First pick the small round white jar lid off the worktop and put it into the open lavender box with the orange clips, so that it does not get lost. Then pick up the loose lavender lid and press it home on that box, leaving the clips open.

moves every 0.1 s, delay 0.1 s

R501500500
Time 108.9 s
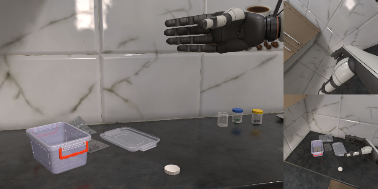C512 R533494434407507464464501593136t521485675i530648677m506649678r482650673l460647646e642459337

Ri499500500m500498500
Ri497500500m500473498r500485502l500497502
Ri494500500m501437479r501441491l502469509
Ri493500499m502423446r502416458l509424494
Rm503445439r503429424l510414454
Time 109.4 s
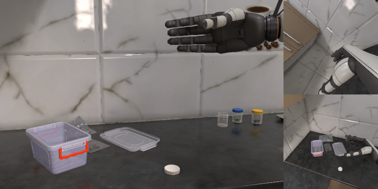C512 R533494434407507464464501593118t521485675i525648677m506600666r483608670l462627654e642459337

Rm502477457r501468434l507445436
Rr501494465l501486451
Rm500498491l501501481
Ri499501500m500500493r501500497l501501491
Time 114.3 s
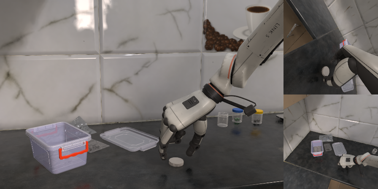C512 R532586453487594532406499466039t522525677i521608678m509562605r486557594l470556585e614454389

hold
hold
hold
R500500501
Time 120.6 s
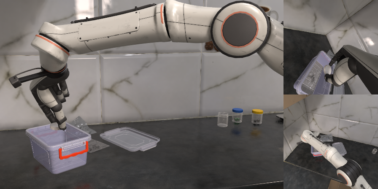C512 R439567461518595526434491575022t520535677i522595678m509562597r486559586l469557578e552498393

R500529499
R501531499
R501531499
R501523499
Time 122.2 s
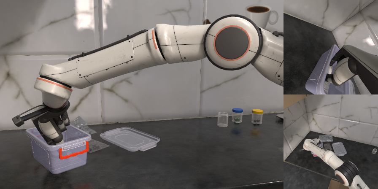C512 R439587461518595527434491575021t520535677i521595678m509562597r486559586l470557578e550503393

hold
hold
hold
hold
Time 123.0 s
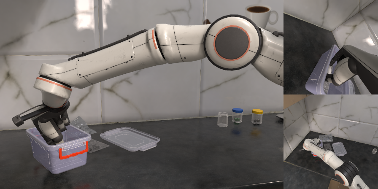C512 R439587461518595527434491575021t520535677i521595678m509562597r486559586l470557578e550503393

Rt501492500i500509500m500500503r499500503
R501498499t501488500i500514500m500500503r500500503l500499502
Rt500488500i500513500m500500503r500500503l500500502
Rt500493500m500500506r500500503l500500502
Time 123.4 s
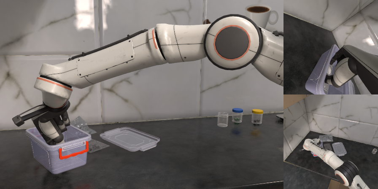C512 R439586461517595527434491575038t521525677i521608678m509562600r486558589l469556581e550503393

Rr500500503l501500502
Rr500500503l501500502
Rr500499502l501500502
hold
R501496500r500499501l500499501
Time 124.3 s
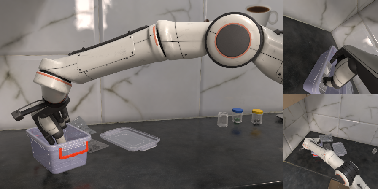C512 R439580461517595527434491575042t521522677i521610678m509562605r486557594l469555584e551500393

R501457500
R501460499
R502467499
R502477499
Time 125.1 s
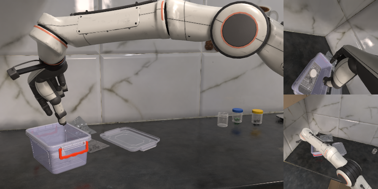C512 R439559461517595527434491575042t521522677i521610678m509562605r486557594l469555584e553498393

R502498499
hold
Rt500497501i500506500m500501502
Rt500478501i501524496m498510517r500500504l501500503
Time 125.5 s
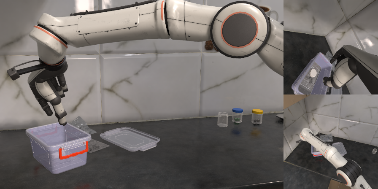C512 R439559461517595527434491575044t521521677i521612678m509562606r486557594l469555584e553497393

Rt500453493i504548487m496545548r497519543l501501525
Rt500437477i507562473m497592548r494569564l494536560
Rt497451475i507545477m498603522r494617544l485593551
Rt497472480m500572498r499602509l481619504
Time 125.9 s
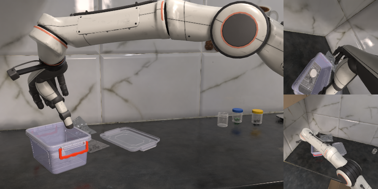C512 R439559461517595527434491575136t521458660i528675655m505647660r480622660l463591646e553498393

Rt501490491i502510492m501531492r502556488l489585474
Rt502496495m500515494r502519491l499536472
Rr501511493l504510488
Rt500501499i500498502m500502501r500503500l505499501
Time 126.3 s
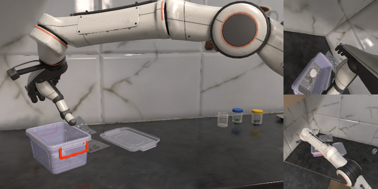C512 R439559461517595527434491575136t521448650i530685647m505684649r482682646l454678618e553498393

R509497505499499497500t500507505i500492509m500492509r500494507l504492510
R519495512497497494500t500510510i500488512m500488512r500488512l503490512
R530493521494493490500t500512511i500487512m500488511r500488512l503490511
R537493525491488487500t500510508i500487511m500488510r500488511l502489511
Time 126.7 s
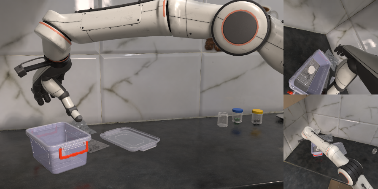C512 R446558466525594524430500571136t521457658i530673659m506673661r482673656l459668629e555496396

R539496527489484486500t500511507i500488510m500488510r500488510l501488510
R536498524488482487500t500509506i500488509m500489509r500489508l500494505
R533501521488480489500i500494504m500496504r500494504l500496503
R531503520488478492500t500504502i500495503m500496503r500496502
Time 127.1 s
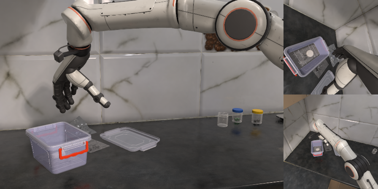C512 R463557478538591517414528543136t521470667i530659670m506660672r482660667l461654641e559495406

R529504518488477494500
R527505516489477496500t500504502
R526507515490477499500t500502501i500498501m500498500
R526508514490477500500t500500499i500498501
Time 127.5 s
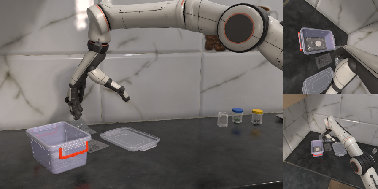C512 R473560484537591517407536510136t521474669i530657672m506658673r482658668l461653642e564496415

R526509514490476502500t500499500i501500500m501500500
R524510513490477504500t500502501i500501500m500501500
R525512513490477506500t500504502i500500499m500500501
R524514513491477508500t500501501i500501500m499500500
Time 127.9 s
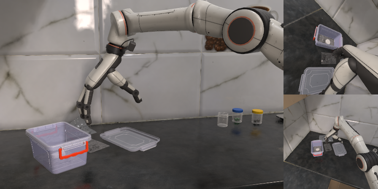C512 R482565491526595516409529471136t521475670i530657672m506658673r482658668l461653642e570499424

R524517512492478510500t500501501l499503498
R523521511492479512500i500501500
R522526510492480514500l499502499
R521531510493482515500
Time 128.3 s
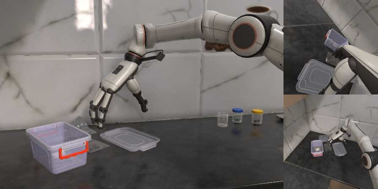C512 R490574496503599511421509439136t521476670i530657672m505657673r482658668l460656640e576502433

R515532507494489510500
R508529503496496503500
R503518500
hold
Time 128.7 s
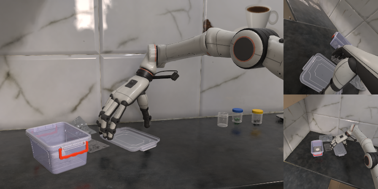C512 R493586498494600504427498431136t521476671i530657672m505657673r482658668l460655640e578510438

R502499499
hold
R501500499
R499504503499500500500
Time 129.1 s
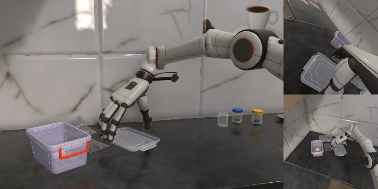C512 R493586498494600505427499432136t521476671i530657672m505657673r482658668l460655640e578510438

R498510508
R499514507
R500512502
R500507499
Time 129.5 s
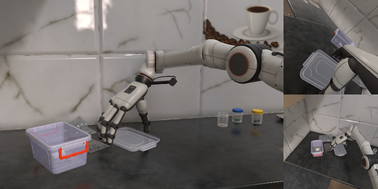C512 R492591500494600503427498432136t521476671i530657672m505657673r482658668l460655640e577519441

hold
hold
hold
hold
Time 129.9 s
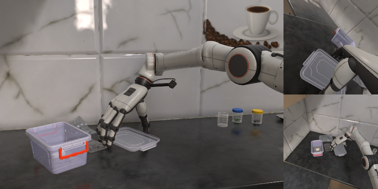C512 R492592500494600503427498432136t521476671i530657672m505657673r482658668l460655640e577520441

hold
R502498499
R502498498
hold
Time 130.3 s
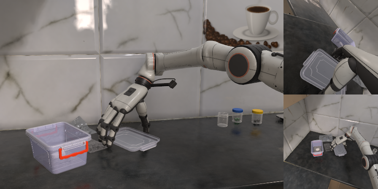C512 R492592500494600504427498432136t521476671i530657672m505657673r482658668l460655640e577519441

hold
hold
Rt500504503i500496503m500496503r500496503l500496503
Rt500505503i500495503m500495503
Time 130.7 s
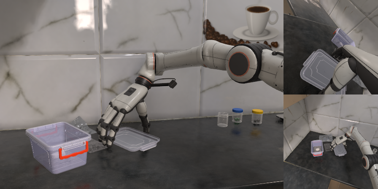C512 R492592500494600504427498432136t521477671i530657672m505657674r482657668l460655641e577519441

Ri500494504m500495503r500495503l500496503
Rt501506503i500493503m500494503r500494503l500493504
Ri500494503r500494502l500493504
Rt500506502i500495502m500494501r500495501
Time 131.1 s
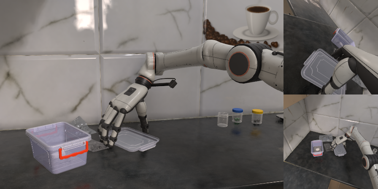C512 R492591500494600504427498432136t521481674i530649677m505651677r482650672l460646646e577518441

Rt500502501i500496502m500494501r500495500l500500501
Ri500501499r500495500
Rm500494500r500495500l501500500
Rr500499500l501497502
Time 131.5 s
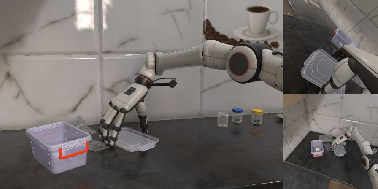C512 R492591500494600503427498432136t521482674i530648676m505647678r482645672l460645647e577518441

Ri500503499m500495500l500496502
Rt500506502i500501500m500499501r500498500l500499501
Rt500510503i500498501m501498501
Rt500512504i500495502r500498501
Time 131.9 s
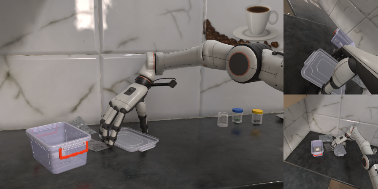C512 R492591500494600504427498432136t522482675i530650676m505646678r482645672l461642649e577518441

Rr500497501
Rm500496501
Rt500512504i500496502m500494501r500498501l499500500
hold
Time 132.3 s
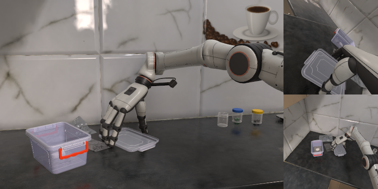C512 R492591500494600504427498432136t522484675i530649677m505646678r482646673l461640650e577518441

Rm500494500
R501497499
R501485498501499500500r500499500l500502499
R498471496502500501500
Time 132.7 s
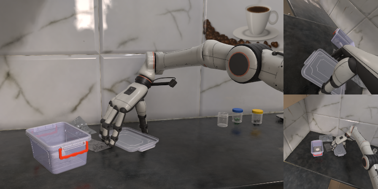C512 R492589500494600504427498431136t522484675i530648677m505646678r482645673l461638650e577518440

R493459492503502502500
R488455488503504501500
R482456483503507499500
R475463479503510499500
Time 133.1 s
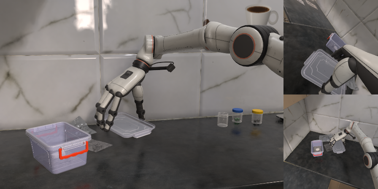C512 R485570495494599509422501438136t522484675i530648677m505646678r482646673l461639650e577504434

R469470475502512499500
R466477473501513499500
R463484470500514500500
R462490469499514501500
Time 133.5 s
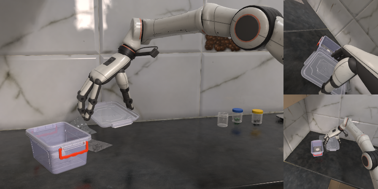C512 R470561483498599510411503455136t522484675i530648677m505646678r482646673l461639650e573495425

R462496470498513502500
R462501470498513502500
R464506472498511503500
R468509474498507503500
